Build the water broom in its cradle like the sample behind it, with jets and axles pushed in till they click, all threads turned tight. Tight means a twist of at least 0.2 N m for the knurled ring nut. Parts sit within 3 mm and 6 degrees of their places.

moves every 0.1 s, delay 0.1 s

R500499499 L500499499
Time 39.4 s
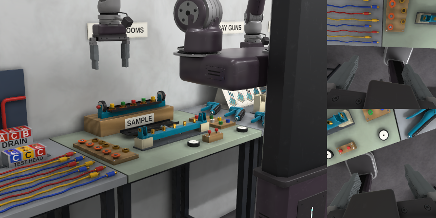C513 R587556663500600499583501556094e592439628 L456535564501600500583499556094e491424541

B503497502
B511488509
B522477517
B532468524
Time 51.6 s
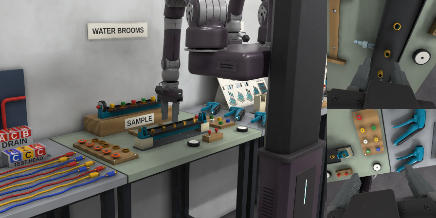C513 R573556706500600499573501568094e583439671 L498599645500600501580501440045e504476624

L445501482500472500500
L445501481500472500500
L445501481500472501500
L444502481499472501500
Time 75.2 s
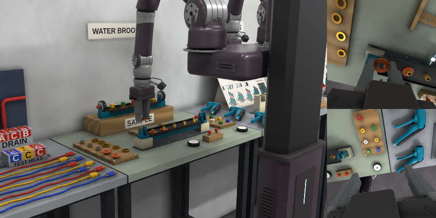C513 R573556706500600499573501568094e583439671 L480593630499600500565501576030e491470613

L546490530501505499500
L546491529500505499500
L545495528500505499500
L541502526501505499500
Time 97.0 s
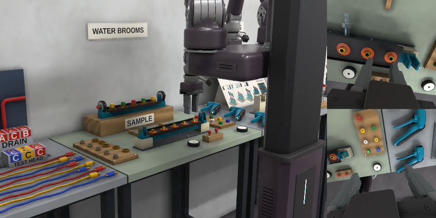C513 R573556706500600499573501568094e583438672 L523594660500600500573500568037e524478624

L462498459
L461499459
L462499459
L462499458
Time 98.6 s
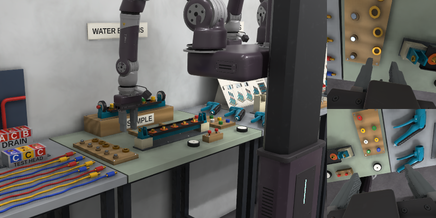C513 R573555705500600499573501568094e583438672 L463600599501600500573499569037e475475591

L497525496
L499516498
L500507499
hold
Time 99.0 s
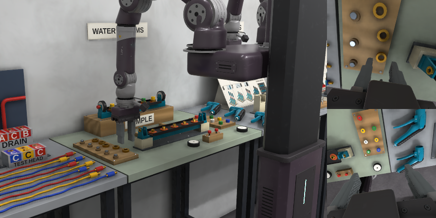C513 R573556706500600499573501568094e583438672 L462608598500600500573500568037e473483591

hold
hold
L500505499
L500510499
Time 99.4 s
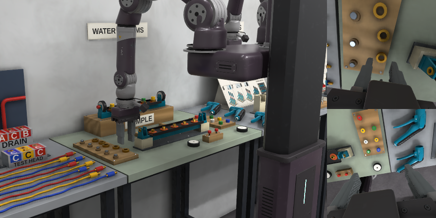C513 R573555706500600499573501568094e583438672 L462609598500600500573500569037e473483591

L500514500
L500514500
L500513499
L500510499
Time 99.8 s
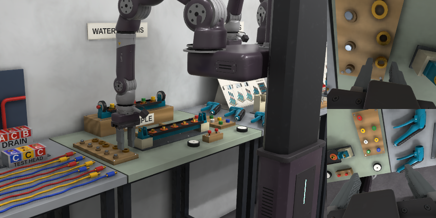C513 R573555706500600499573501568094e583438672 L462615598500600500573500569037e473489591

L501506499
hold
hold
L501499499500500500463
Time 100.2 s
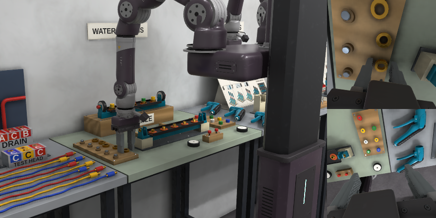C513 R573555706500600499573501568094e583438672 L462616598500600500573500568037e472491591

hold
L500499499
hold
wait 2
L501490499
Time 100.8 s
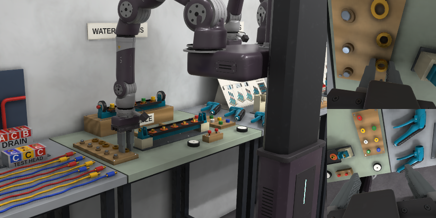C513 R573555706500600499573501568094e583438672 L462616598500600500573500568025e472491591

L501480500
L500467500
L502457502500499500500
L509454509500496500500
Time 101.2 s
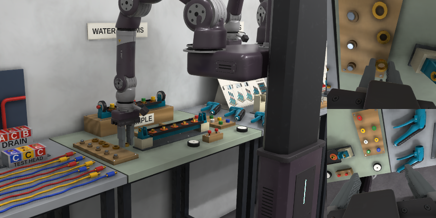C513 R573556706500600499573501568094e583438672 L462606598500600500573500569025e475479590

L517458518500491499500
L527472528500483499500
L535487535500475499500
L539497539501473499500
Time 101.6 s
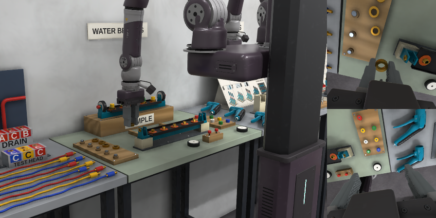C513 R573555705500600499573501568094e583438672 L471592607500600499559501581025e485467597

L539501540501474499500
Re500500501 L539503539501475499500e532506526
L539503539501474500500
L540503539501474499500
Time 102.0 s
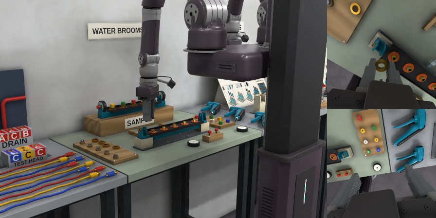C513 R573556706500600499573501568094e583438672 L486593623500600499525501597025e498469609

L539503539501475499500
L539503539501475499500
L539503540501474499500
L539504540502474499500
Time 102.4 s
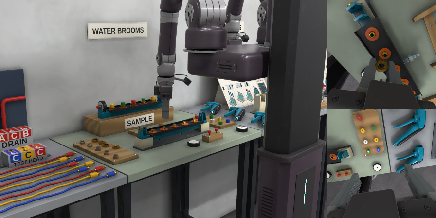C513 R573556706500600499573501568094e583438672 L502594640499600499489501599025e511472618

L539504539501475499500
L539503538501475499500
L538503538501474499500
L537504537501475500500
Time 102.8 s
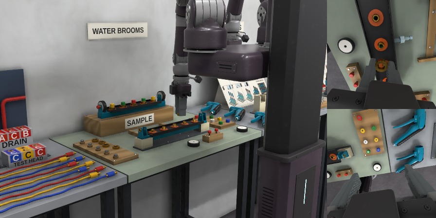C513 R573556706500600499573501568094e583438672 L518595656500600499454501589025e523478624

L533506533501478500500
L522510522501485499500
L512512511501493499500
L504509503
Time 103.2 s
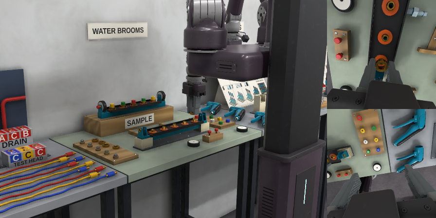C513 R573556706500600499573501568094e583438672 L530599668500600499432501573025e529486628

hold
hold
hold
hold
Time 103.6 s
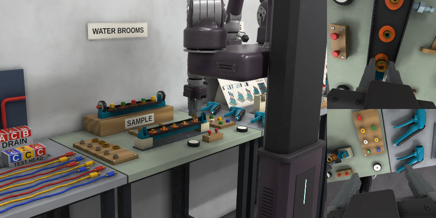C513 R573556706500600499573501568094e583438672 L530600668500600500432500573025e529487628

L500501499
L501503500
L501504499
L500505499
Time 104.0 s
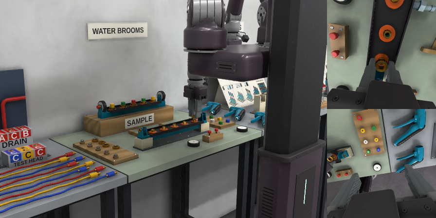C513 R573556706500600499573501568094e583438672 L530602668500600499432500573025e530488628

L500504499
L500504499
L500504499
L500504499
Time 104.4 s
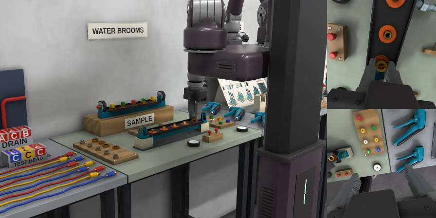C513 R573556706500600499573501568094e583438672 L530604669500600500432500573025e530490628

L500503499
hold
hold
hold
L500499499
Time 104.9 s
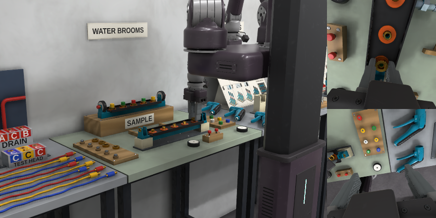C513 R573556706500600499573501568094e583438672 L530604669500600499432500573025e529491628

hold
hold
hold
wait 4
L500500498501522500500
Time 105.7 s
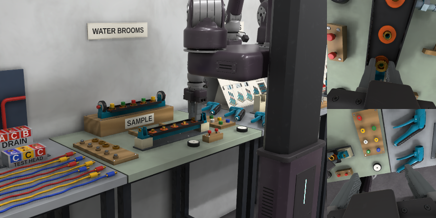C513 R573556706500600499573501568094e583438672 L530604669500600499432500573025e529491628

L501502498501544500500
L501502498500554501500
L500502498500555501500
L500502498500556500500
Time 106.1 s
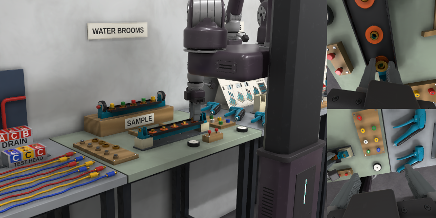C513 R573555706500600499573501568094e583438672 L530604668499600500485500599025e530490628

L500502498500556500500
L500502498500556500500
L500502499500555501500
L500502499500555501500
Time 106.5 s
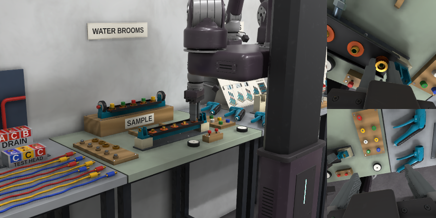C513 R573556706500600499573501568094e583438672 L530604668500600500561500580025e529490628

L500502499500555501500
L500502499500555501500
L500502499500556501500
L500502499500556501500
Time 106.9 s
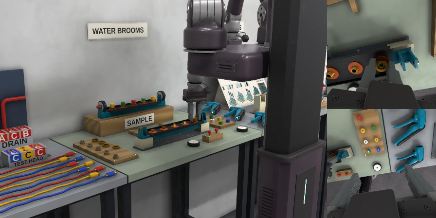C513 R573556706500600499573501568094e583438672 L530604668500600500599500513025e529490629

L500502499500556501500
L500502499500556501500
L501502499500556501500
L501501499500556501500
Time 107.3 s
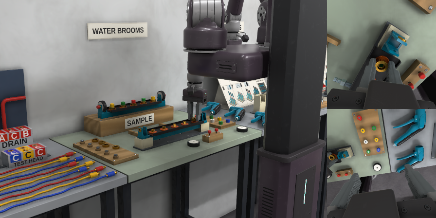C513 R573556706500600499573501568094e583438672 L530604668500600500578500437025e529490629

L501501499500555501500
L501501499500555500500
L501501499500556500500
L501501499500556500500
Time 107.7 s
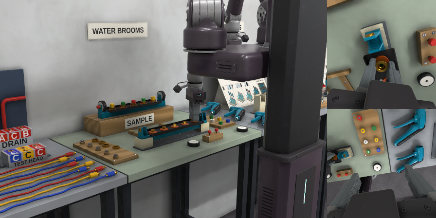C513 R573556706500600499573501568094e583438672 L530604668500600500509500400025e529490629

L501501499500555501500
L501501499500555501500
L501501499500556501500
L501501499500556500500
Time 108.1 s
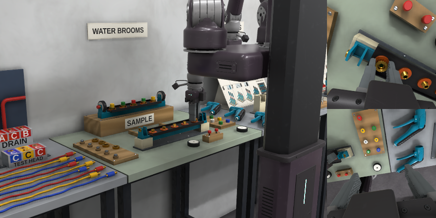C513 R573556706500600499573501568094e583438672 L530605669500600500435500424025e529490629

L501501498500552500500
L501501498500534500500
L501501498500509500510
L501501498500479500508
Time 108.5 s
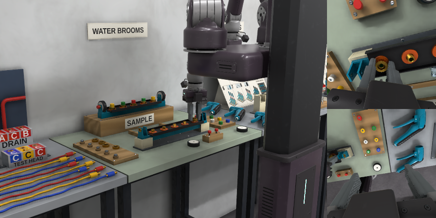C513 R573556706500600499573501568094e583438672 L530605669500600500404500473026e529490629

L500501498500457500500
L500499499500446500500
L500499499500444499500
L500499499500444499500
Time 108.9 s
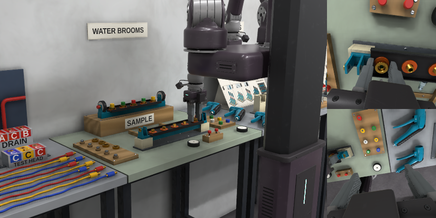C513 R573556706500600499573501568094e583438672 L530605669500600500437500423033e529491629

L500499498500443500500
L500499498500443500500
L500499498500444499500
L500499499500444499500
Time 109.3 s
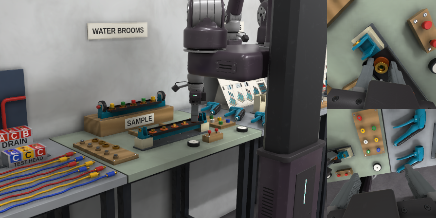C513 R573556706500600499573501568094e583438672 L530605669500600500514500401033e529491629

L500499499500443500500e500502498
L500499499500443500500
L500499498500444500500
L500499498500444499500
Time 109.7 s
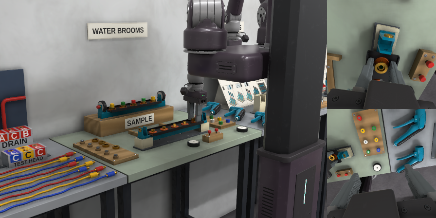C513 R573556706500600499573501568094e583438671 L530605669500600500582500442033e529491629

L500499498501444499500
L500499499501444500500
L500499499500444500500
L500499499500444499500
